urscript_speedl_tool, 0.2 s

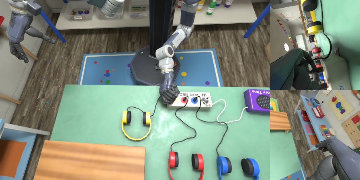R -404 398 351, 0 100 0, -78 0 -63, 96, tips 15 -12 123, 21 106 124, 4 106 125, -13 107 122, -28 104 102. L 126 696 238, 62 47 -63, 67 9 73, 4, tips 18 -32 107, 19 -58 108, 7 -44 65, -10 -42 58, -22 -40 52. Base. Camera 765, -10 91 40, 99 11 0

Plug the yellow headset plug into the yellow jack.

speedl(in_tool([0.000, 0.000, 0.000, 0.00, 0.00, 0.00]), a=5) # right
rq_move(0) # right
set_thumb([0.000, 0.000, 0.000]) # right
set_index([0.000, 0.000, 0.000]) # right
set_middle([0.000, 0.000, 0.000]) # right
set_ring([0.000, 0.000, 0.000]) # right
set_little([0.000, 0.000, 0.000]) # right
speedl(in_tool([0.000, 0.000, 0.000, 0.00, 0.00, 0.00]), a=5) # left
rq_move(199) # left
set_thumb([0.000, 0.030, 0.000]) # left
set_index([-0.003, -0.050, 0.003]) # left
set_middle([0.000, 0.001, 0.021]) # left
set_ring([0.001, 0.005, 0.015]) # left
set_little([0.000, 0.001, 0.018]) # left
set_base([0.000, 0.000, 0.00])
